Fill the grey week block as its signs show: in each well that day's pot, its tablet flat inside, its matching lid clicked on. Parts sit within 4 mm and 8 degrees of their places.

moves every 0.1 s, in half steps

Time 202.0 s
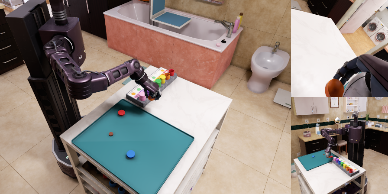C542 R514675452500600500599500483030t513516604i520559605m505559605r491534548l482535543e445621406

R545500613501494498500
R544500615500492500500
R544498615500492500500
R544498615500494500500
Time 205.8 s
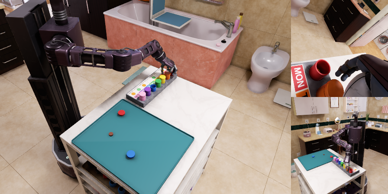C542 R538682512500600499600500496054t512505604i520572606m505572606r492534550l482534544e476627458

R496466498l500499503
R487460473501502498500r500500502l500500502
R477466445500506500500l500501503
R465480415500508500500r500500502e478474417
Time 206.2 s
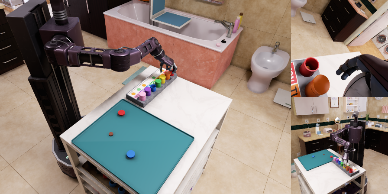C542 R536676505501600499600499493056t512505604i520574606m505573605r492534553l482533548e475623452

R460490398500510500500r500500502l500500501e469464407
R456498389500510500500l500500501e459470400
R454500388500510500500r500500502e453480404
R454500388499510502500
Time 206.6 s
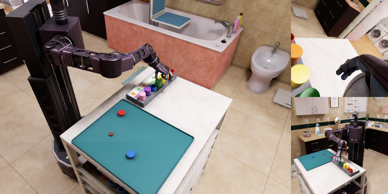C542 R528675483501600500599499487056t512505604i520574606m505573605r492534555l482534549e468618433

R455498387499510502500l501499501
R456498389499510502500
R456500389500510500500
R456500389500510500500
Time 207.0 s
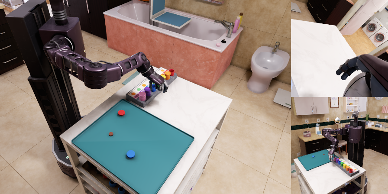C542 R520675461501600500598499480056t512505604i520574606m505573605r492534555l482533550e456618416

R456500389499510502500
R456498389499510502500
R456498389500510500500
R456498389500510500500
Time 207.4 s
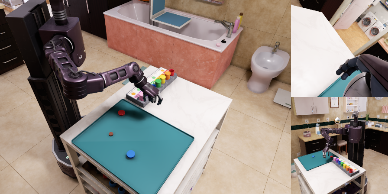C542 R511675439501600500596499473056t512505604i520574606m505573605r492534555l482533550e439619402

R456500389500510500500
R456500389499510502500
R457498388499512502500
R457498388500512500500
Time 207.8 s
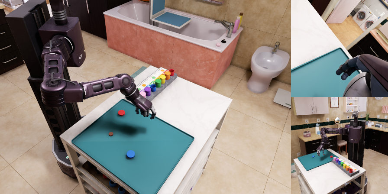C542 R503675416500600500594500466056t512505604i520574606m505573605r492534555l482533550e422621395

R458498390500510500500
R456500389498510499500
R458504390498510499500
R458516393500510500500
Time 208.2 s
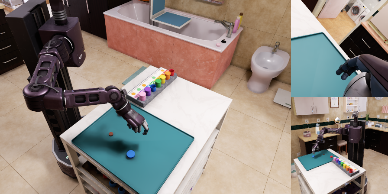C542 R495676395501600500592499460056t512505604i520574606m505573605r492534555l482533550e408624392

R460530398500510500500
R469546421499510502500
R480558447499508502500
R490554475
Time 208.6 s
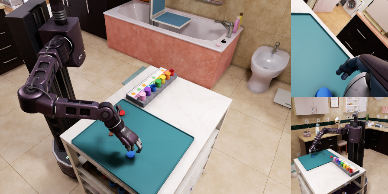C542 R490685380500600501589500455056t512505604i520574606m505573605r492534555l482533550e403625391

R497542492498504499500
R500522500
hold
hold
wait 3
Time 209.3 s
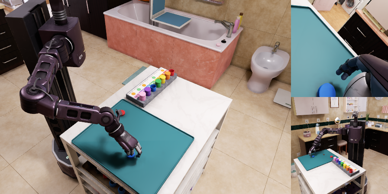C542 R490690379500600500589500454056t512505604i520574606m505573605r492534555l482533550e404626391

R500500504
hold
hold
R501498503
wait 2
R499510502t500506500i500496500m500495500
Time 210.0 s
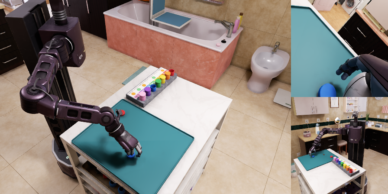C542 R490690380500600500589500454056t512505604i520574606m505573605r492534555l482533550e404626391

R499522502
R499530502t500506500i500496500m500495500
R501526503t500505500i500496500m500495500
R501518503t500504500i500495500m500495500
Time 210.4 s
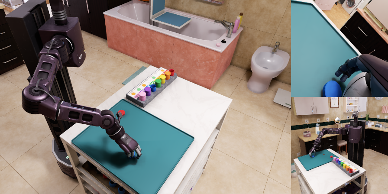C542 R490694380500600500589500454044t513511604i520569606m505567606r492534555l482533550e405627391

R499510502t500504500i500495500m500495500
Rt500504500i500495500m500494500
Rt500504500i500494500m500494500
Rt500504500i500494500m500494500
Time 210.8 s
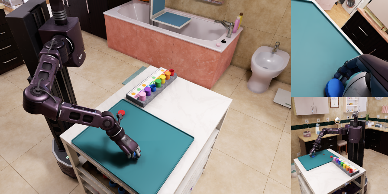C542 R490696380500600500589500454033t513515604i520563606m505561606r492534555l482533550e406627392

Rt500499500i500494500m500500499
Ri499493500
R499496502t500505499i499498499m500496499
R499482502500498500500t501512498i499497499m500494499r500500498l500500498
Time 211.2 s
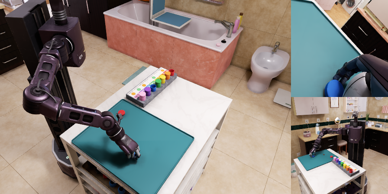C542 R490696380500600500589500454032t512514604i520558606m505560605r492534555l482533550e406627392

R500462504t501511499i500498499
R504438513500496500500t501511499i500496499r500500497l501500498
R508422529500492500500m500495499l501500498
R514420559500488500500t500511498i499495499m500494498r500500498
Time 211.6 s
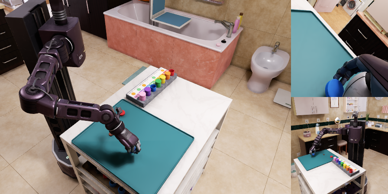C542 R490686382500600500590500456030t513516605i520559605m505559605r492534553l483533548e403626391

R520430587500486500500r500500498l500500498
R527452609500486500500t500512498r500500498l500500498
R532474618500488500500t501513498i499494499m500493498r500500498
R532490620500488500500t501514497r500500498l500500498
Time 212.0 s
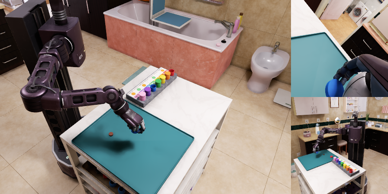C542 R495675401501600500594499465030t513516605i520559606m505559605r492534550l482533545e407624392

R533496623502486501500m500492498r500500498l500501498
R532498625502486501500r500501498
R531498624500486500500
R531500624500486500500
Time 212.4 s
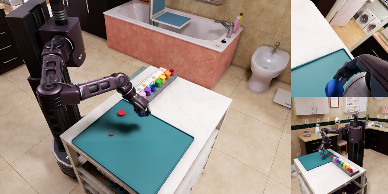C542 R501675424500600500596500473030t513516604i520559606m505559606r492534548l482534544e421624394

R532500622500486500500
R532500622502488501500
R532498622500488500500m500492497r499501499l500501499
R532498622500486500500
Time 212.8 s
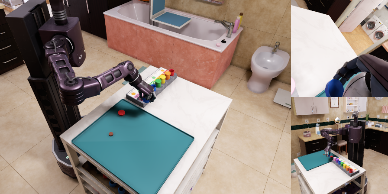C542 R507675448500600500598500482030t513516604i520559606m505559606r492535548l482534543e438625402

R531500624500486500500
R530500621501486498500
R529500618501488498500
R526504606501488498500
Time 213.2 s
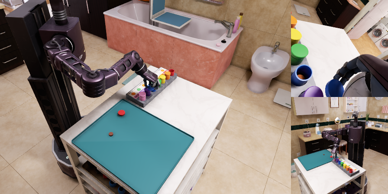C542 R513675472500600500600500491030t513516604i520559606m505559605r491535547l482535543e455626415

R520512587500490500500
R512522556500492500500
R504528527
R501520507
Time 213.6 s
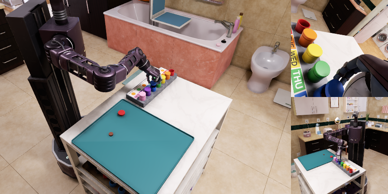C542 R516679484500600500600500496030t513516604i520559606m505559605r491535547l482535543e462628423

R499508502
hold
hold
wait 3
R497498501t499514497r500501500
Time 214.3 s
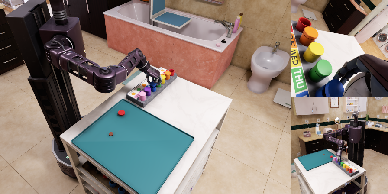C542 R516680484500600500600500496030t513516604i520559606m505559605r491535547l482535543e462629423

hold
R497500501
hold
hold
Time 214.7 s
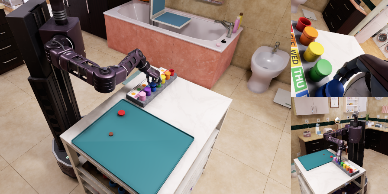C542 R516680484500600500600500496030t512516604i520559606m505559605r491536547l482535543e462629423

hold
R498500504494500499500
R500502504490500497500e510486512
R500508504490500497500
R500514504t502514497e504490505
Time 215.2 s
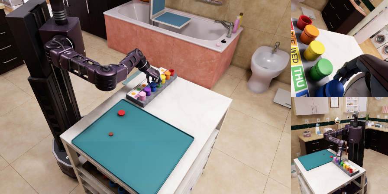C542 R516681484501600496600498496030t512516604i520559606m505559605r491536547l482535543e463627425

R498512504e505490507
R500506504e505486507
hold
hold
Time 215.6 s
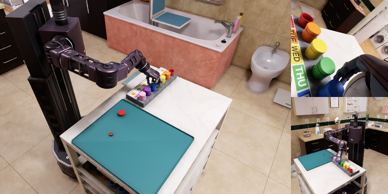C542 R516683484502600495600498496030t513516604i520559606m505559605r491536547l482535543e464625426

R499500502
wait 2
R499498502t500507499i500497499m500496499
Rt500499500i500499500m500499500e502488501
Rt500498500i500502500m500502500
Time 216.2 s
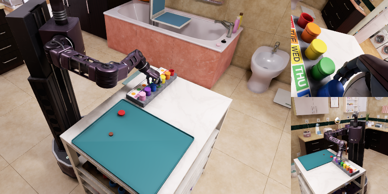C542 R516683484501600495600498496031t512515604i520559606m505559605r491536547l482535543e464625426

Rt500497500i500505500m500504500
Rt500491500i500514500m500512500r500500501l500500501
R499494502t500488500i500514500m500514500r500499504l500499504
R499480502t500493500m500510500r500499503
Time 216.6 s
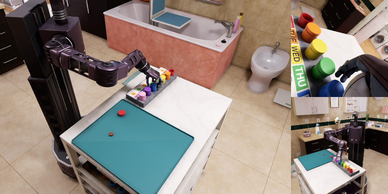C542 R516682484501600495600498496051t512506605i520571606m505570606r491535549l482534544e464624426

R494466499500498500500t500498500i500503500r500499505l500499502
R476462481500492500500r500499504l501499503
R452468457502486501500r500499504
R431480433502482501500r500500502l501499502
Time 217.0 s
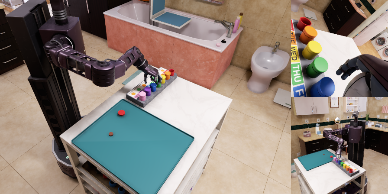C542 R512676480502600496600498501057t512504605i520574606m505574605r492534554l482533548e460620420

R417492421502480501500r500500501l500500502
R411498416502478501500r500500501
R411500416501478503500
R411500416503478504500
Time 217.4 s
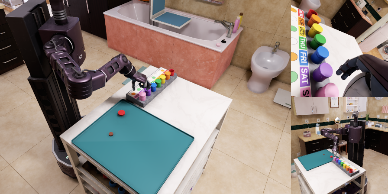C542 R496675464502600497599499515057t512504605i520574606m505574605r492534556l482533550e440621402

R413504417503478504500
R413514419502478501500
R418528424502478501500
R436548440501480503500
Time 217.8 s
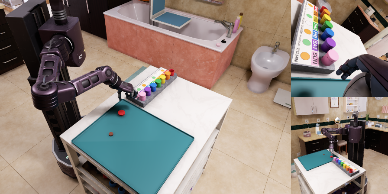C542 R479678447501600499595499530057t512504605i520574606m505574605r492534556l482533550e411624392

R458560458501482503500
R481558479501488503500
R492544494
R499524502500496500500
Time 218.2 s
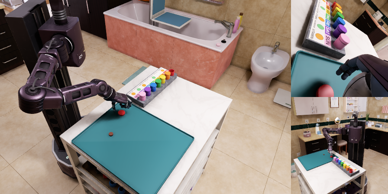C542 R474688442500600500593500538057t512504605i520574606m505574605r492534556l482533550e402626391

hold
hold
R500500500
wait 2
R501512503t500504500i500497500m500495500
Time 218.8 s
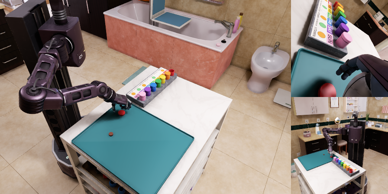C542 R474689442500600500592500539057t512504605i520574606m505574605r492534556l482533550e403627391

R501524503499502502500
R501530503t500504500m500495500
R501526503t500504500i500497500m500495500
R501518503t500504500i500497500m500495500
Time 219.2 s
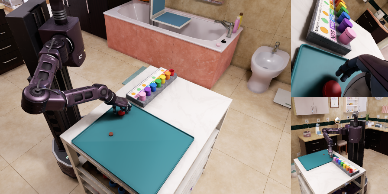C542 R474694442500600500592500538048t512509605i520571606m505568606r492534556l482533550e405627391

R499512502t500504500i500497500m501495500
Rt500504500i500496500m501494500
Rt500504500i500495500m500495500
Rt500504500i500494500m500494500
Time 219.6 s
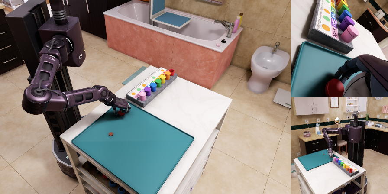C542 R474696442500600500592500538037t512513605i520566606m506561606r492534556l482533550e405628392

Rt500504500i500494500m500494500
Rt500499500i500493500m500499500
R501496503i500493499m500500499
R501482503i500493500
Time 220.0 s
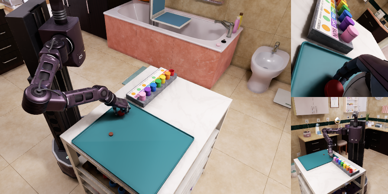C542 R474696442500600500592500538033t512512605i520558606m505559606r492534556l482533550e405628392

R501462503t501506499i500498499m500496499
R508440511500504500500t501512498i499497499m500494499r500500498l500500499
R518424523500508500500t501516497i499495498m500493498l501500498
R540422545500512500500t501512498m500495498r500500497
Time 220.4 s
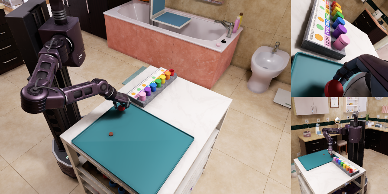C542 R475685443500600500593500536030t513514604i520558606m506557605r492534554l482533549e405626391

R560432567500512500500i499495499l501500498
R576454584500512500500r500500498l501500498
R581474591500514500500t500510499r500500498l500500498e640468543
R584488595500514500500e642470557
